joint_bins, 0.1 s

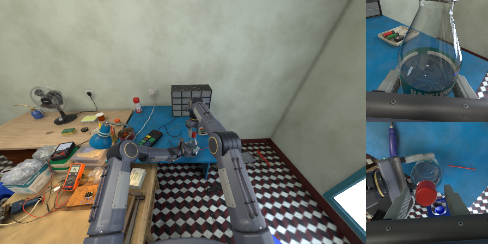R joints -16 67 -11 26 -10 91 158, 668 -105 204, -1 0 -100, 54 -84 0, 56. L joints -3 74 14 74 117 26 11, 675 -114 79, 58 -75 -31, -79 -61 0, 71. Torso joints 470. Camera 62 -4 749, 80 -4 -59, -5 -100 0

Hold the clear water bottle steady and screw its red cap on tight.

126 120 127 138 127 122 129 131 128 128 128 128 128 128 128 153 128
